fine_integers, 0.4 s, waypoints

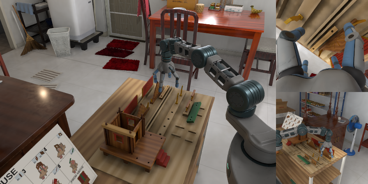R 592 -455 92, 0 0 -100, 100 -6 0, 124, tips 0 -79 157, 94 0 157, 0 64 158, -94 0 157. Base. Camera 290 747 870, 31 -76 -57, -93 -37 -2
59242,-45521,9213,-22897,-21480,-30,12398,0,-7881,15736,9410,0,15739,0,6418,15782,-9391,0,15734,0,0,0

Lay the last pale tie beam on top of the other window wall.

59242,-45521,3813,-23052,-21422,-19,12362,0,-7858,15740,9374,0,15754,0,6403,15789,-9354,0,15749,10,0,11
